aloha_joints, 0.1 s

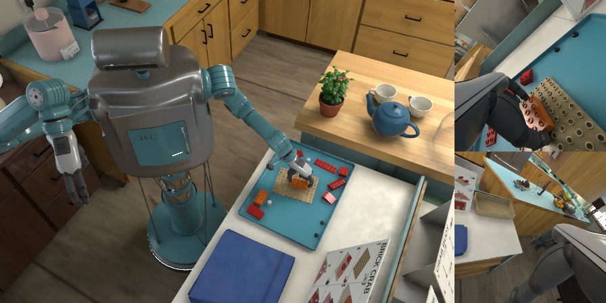R joints 123 36 -66 99 -94 110 -119, 443 -164 1370, 0 0 -100, 100 0 0, 96, tips 15 -12 123, 21 106 124, 4 106 125. L joints -27 13 33 127 4 -74 40, 250 498 851, 1 1 -100, -55 -83 -1, 42, tips 14 -8 124, 14 -84 125, 6 -45 63. Torso joints 365. Base. Camera 1043 119 2130, -62 8 -78, 19 98 -6
[-0.477, 0.231, 0.574, 2.222, 0.067, -1.288, 0.702, 0.43, 0.014, -0.008, 0.124, 0.014, -0.084, 0.125, 0.006, -0.045, 0.063, 2.155, 0.623, -1.149, 1.726, -1.641, 1.919, -2.077, 1.00, 0.015, -0.012, 0.123, 0.021, 0.106, 0.124, 0.004, 0.106, 0.125, 0.365, 0.000, 0.000, 0.000]

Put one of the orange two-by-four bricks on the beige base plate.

[-0.475, 0.238, 0.580, 2.230, 0.076, -1.300, 0.699, 0.45, 0.014, -0.007, 0.124, 0.014, -0.085, 0.125, 0.007, -0.045, 0.063, 2.155, 0.623, -1.149, 1.726, -1.641, 1.919, -2.077, 1.00, 0.015, -0.012, 0.123, 0.021, 0.106, 0.124, 0.004, 0.106, 0.125, 0.365, 0.000, 0.000, 0.000]
